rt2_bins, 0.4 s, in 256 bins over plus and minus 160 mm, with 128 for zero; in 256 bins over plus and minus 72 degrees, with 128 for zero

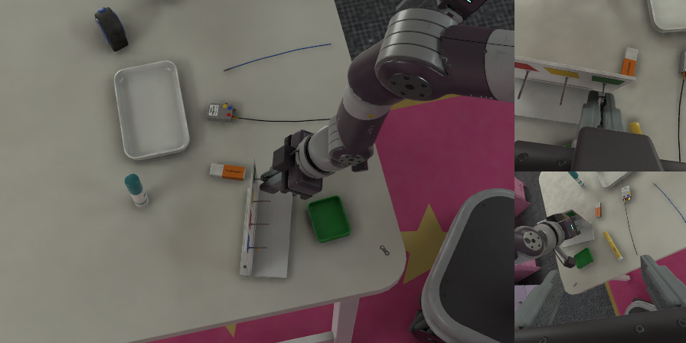R 397 43 289, 43 53 -73, 42 -84 -35, 94. L 522 286 83, 52 21 -83, 38 -93 0, 7. Camera 218 765 1400, 23 -34 -91, -89 -46 -6

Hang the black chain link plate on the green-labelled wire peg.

0 128 128 128 128 128 128 0 128 128 128 128 128 128 190
